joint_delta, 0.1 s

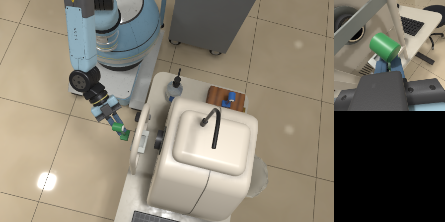R joints -17 13 -2 126 -69 -35 55, 740 273 278, 54 69 -49, 73 -67 -15, 11. Camera 997 399 1355, -32 2 -95, -23 97 9

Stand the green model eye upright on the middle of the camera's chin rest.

R478516513489539519478489
